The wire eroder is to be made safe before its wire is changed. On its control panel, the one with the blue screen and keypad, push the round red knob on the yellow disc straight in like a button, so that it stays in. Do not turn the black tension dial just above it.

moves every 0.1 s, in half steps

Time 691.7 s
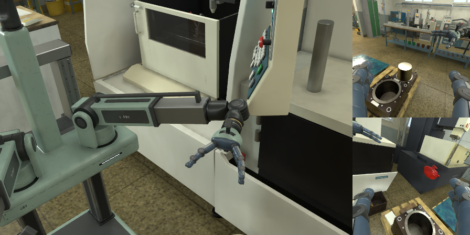C533 R437662355598520500507468405126t500425646i512574647m488574647e370654378 L515658419459521411409495541126t500575645i512426647m488426647e517650483

R500498500 L500498500
L500494502500496500500
L501490506502492500500
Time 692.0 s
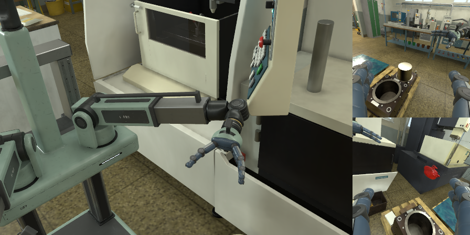C533 R437662354598520500507468405126t500425646i512574647m488574647e370654378 L515658419459521411409495541126t500575645i512426647m488426647e517650483

L502480512502484498500
L502472518504476497500
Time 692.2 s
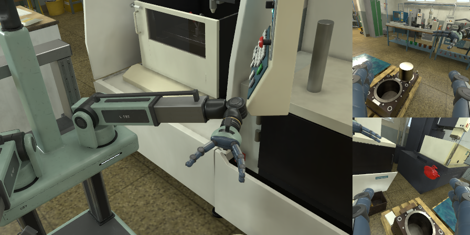C533 R437662354598520500507468405126t500425646i512574647m488574647e370654378 L515657419462521410407495538126t500575645i512426647m488426647e515649484

L503464524504468497500
L504456530506460497500
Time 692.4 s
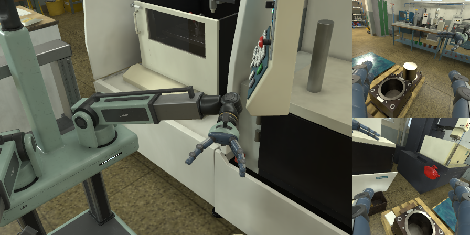C533 R437662355598520500507468405126t500425646i512574647m488574647e370654378 L516655421468522408405495532126t500575645i512426647m488426647e511646487

L506450533506456497500
L509446537506454497500
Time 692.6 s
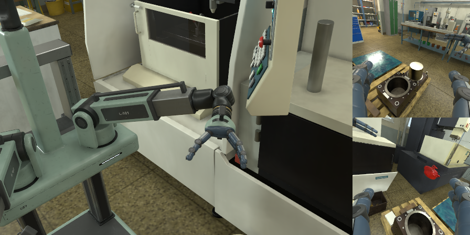C533 R437662355598520500507468405126t500425646i512574647m488574647e370654378 L516651424482525405402496518126t500575645i512426647m488426647e505642491

L509444539504454499500
L511442539504452499500
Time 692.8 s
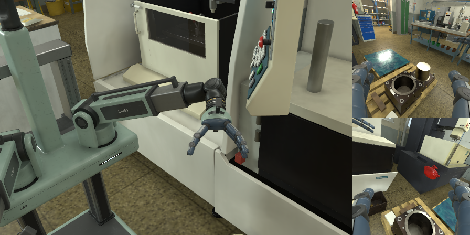C533 R437662355598520500507468405126t500425646i512574647m488574647e370654378 L518646427495526404400496505126t500575645i512426647m488426647e499638494

L511442541504452499500
L514442545504452497500
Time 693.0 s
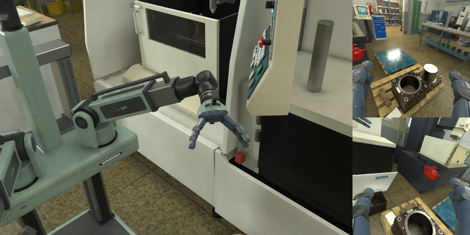C533 R437662355598520500507468405126t500425646i512574647m488574647e370654378 L519642430508527404401496491126t500575645i512426647m488426647e492634497

L514440547502452498500
L515438551502452498500
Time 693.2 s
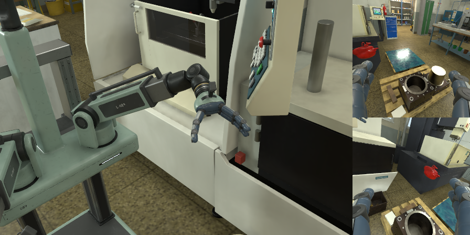C533 R437662355598520500507468405126t500425646i512574647m488574647e370654378 L520638433518528406402497481126t500575645i512426647m488426647e486630499

L513438553500452498500
L513436557500452498500
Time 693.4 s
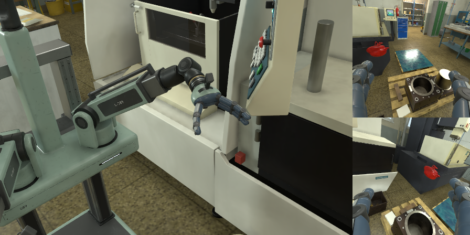C533 R437662355598520500507468405126t500425646i512574647m488574647e370654378 L522632438534529410407497464126t500575645i512426647m488426647e481627501

L516436558498452498500
L516436562497452496500
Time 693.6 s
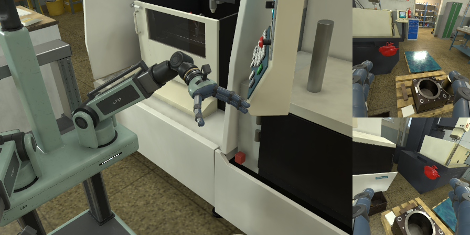C533 R437662355598520500507468405126t500425646i512574647m488574647e370654378 L523628442543528414411498455126t500575645i512426647m488426647e476623503

L519434566495452495500
L519434570495452493500
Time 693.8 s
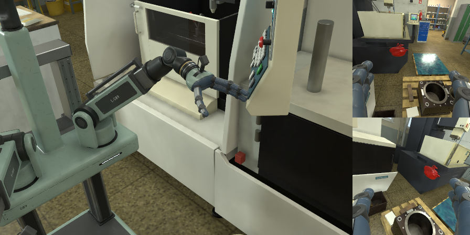C533 R437662355598520500507468405126t500425646i512574647m488574647e370654378 L525622449557527422420498440126t500575645i512426647m488426647e472620504

L520434572493454493500
L522434576493454491500
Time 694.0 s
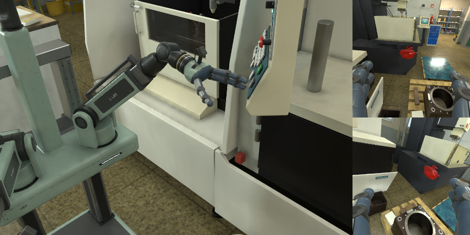C533 R437662355598520500507468405126t500425646i512574647m488574647e370654378 L527616455567525430428498430126t500575645i512426647m488426647e468617505

L525436579492454489500
L527438583492454487500
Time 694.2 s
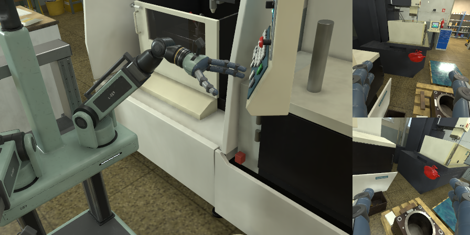C533 R437662355598520500507468405126t500425646i512574647m488574647e370654378 L529611462576521439438499422126t500575645i512426647m488426647e465614506

L527442581494456487500
L524448578494460485500
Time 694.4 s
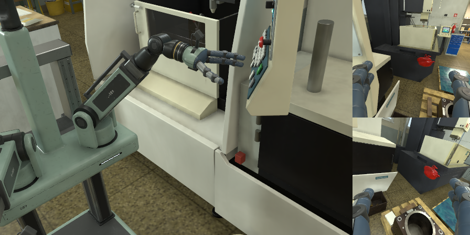C533 R437662355598520500507468405126t500425646i512574647m488574647e370654378 L532606469584517449448499414126t500575645i512426647m488426647e464613507

L523458566494466487500
L519466556496472488500
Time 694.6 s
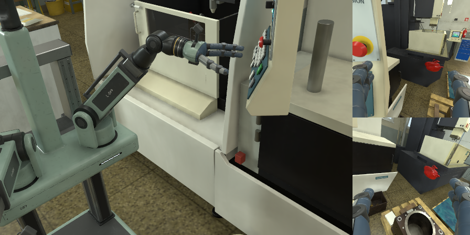C533 R437662355598520500507468405126t500425646i512574647m488574647e370654378 L534602475590513458457500410126t500575645i512426647m488426647e463612508

L516476542497480490500
L510482531499486492500
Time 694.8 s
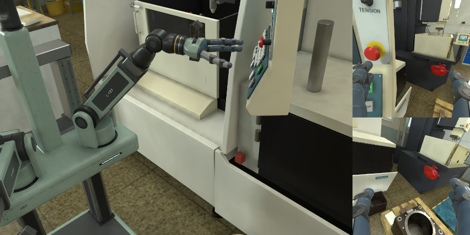C533 R437662355598520500507468405126t500425646i512574647m488574647e370654378 L535600479593510464463500407126t500575645i512426647m488426647e462611508

L507490519
L503494510500494498500
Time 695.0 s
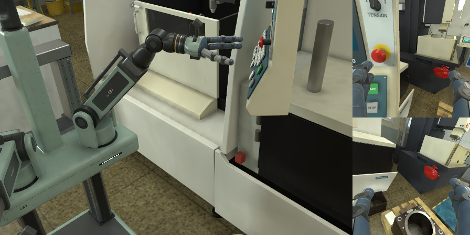C533 R437662355598520500507468405126t500425646i512574647m488574647e370654378 L536599481594509466466500406126t500575645i512426647m488426647e462611508

hold
hold
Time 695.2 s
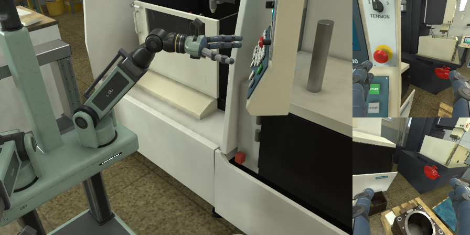C533 R437662355598520500507468405126t500425646i512574647m488574647e370654378 L536598482594508467467500405126t500575645i512426647m488426647e462611508

hold
L502500498
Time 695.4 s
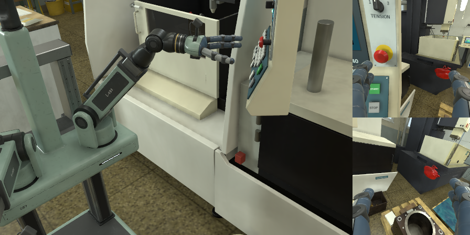C533 R437662355598520500507468405126t500425646i512574647m488574647e370654378 L536598482594508468468500405126t500575645i512426647m488426647e462611508

L512500496500500498500
L524500495
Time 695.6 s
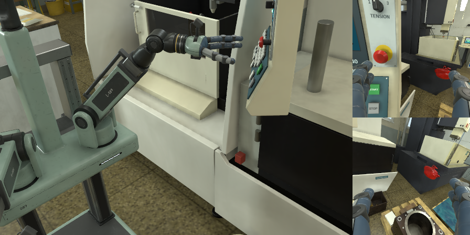C533 R437662355598520500507468405126t500425646i512574647m488574647e370654378 L537598482594508468468500405126t500575645i512426647m488426647e463611508

L537500491
L545498490
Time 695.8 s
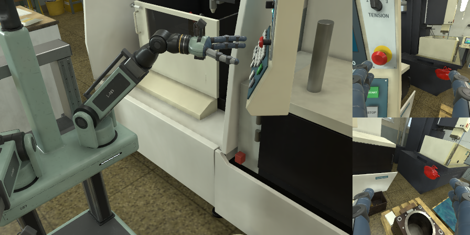C533 R437662355598520500507468405126t500425646i512574647m488574647e370654378 L540598481594507468468500405126t500575645i512426647m488426647e465611507

L547498488
L545500488
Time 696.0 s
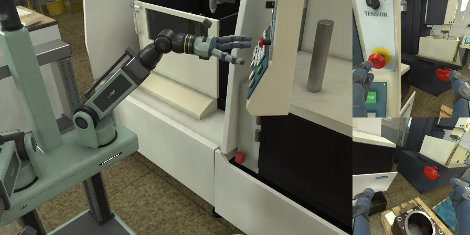C533 R437662355598520500507468405126t500425646i512574647m488574647e370654378 L544598480594507468468500405126t500575645i512426647m488426647e468611506

L541500489
L535498491
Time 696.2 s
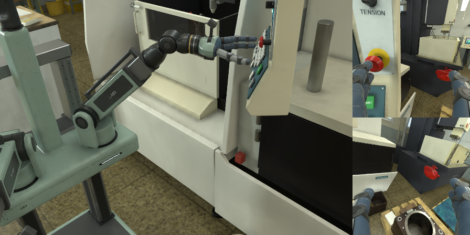C533 R437662355598520500507468405126t500425646i512574647m488574647e370654378 L547599479594507468468500405126t500575645i512426647m488426647e471610505

L531498492
L525498493
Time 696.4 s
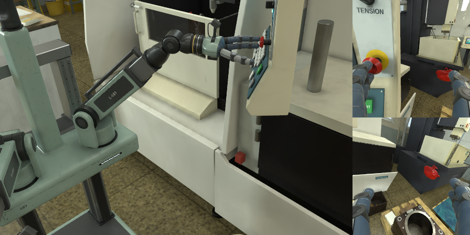C533 R437662355598520500507468405126t500425646i512574647m488574647e370654378 L550598478594507468468500405126t500575645i512426646m488426647e474610505

L521498493500502500500
L517500494
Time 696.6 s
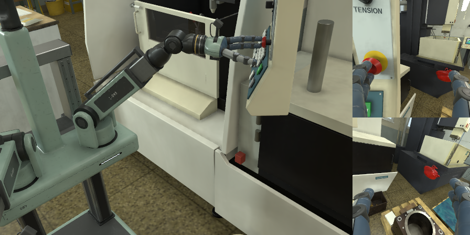C533 R437662355598520500507468405126t500425646i512574647m488574647e370654378 L551598478594507468468500405126t500575645i512425646m488426647e475610504

L512500496
L512500496500502500500i500502501
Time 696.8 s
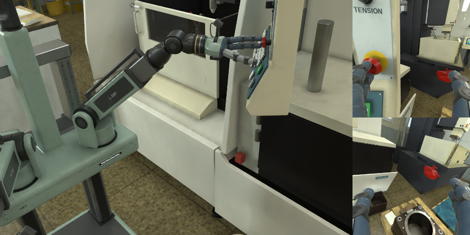C533 R436662355598520500507468405126t500425646i512574647m488574647e370654378 L551598478595507469468500405126t500575645i512424646m488426646e476610504

hold
L510500499i500503501
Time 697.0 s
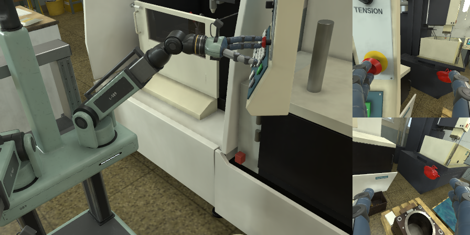C533 R436662355598520500507468405126t500425646i512574647m488574647e370654378 L551598478595507469469500405126t500575645i512424646m488426646e476610504

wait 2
L494500503i500503502
L478500505
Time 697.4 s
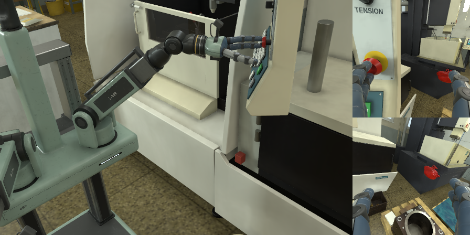C533 R437662355598520500507468405126t500425646i512574647m488574647e370654378 L551598478595507469469500405126t500575645i512425646m488426647e476610504

L455500510500498502500i500503502
L433498513500492500500
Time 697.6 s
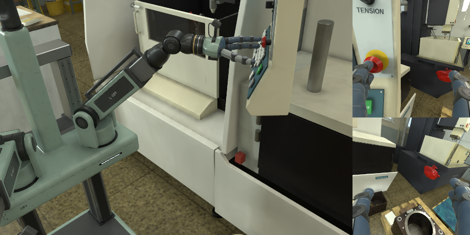C533 R437662355598520500507468405126t500425646i512574647m488574647e370654378 L549599479595507469469500405126t500575645i512427647m488426646e473610505

L421498512500482500500i500499499
L423502510500474500500
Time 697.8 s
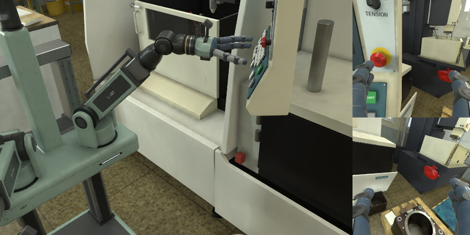C533 R437662355598520500507468405126t500425646i512574647m488574647e370654378 L542598480596507472472500404126t500575645i512428648m488426647e467611504

L437500508500470500500
L450500506500470500500
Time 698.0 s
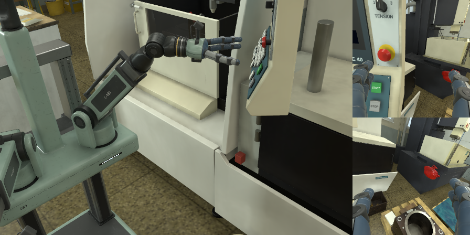C533 R437662355598520500507468405126t500425646i512574647m488574647e370654378 L536599481598507481480500402126t500575645i512427647m488426647e461612501

L466498504500476500500
L476498503500482500500
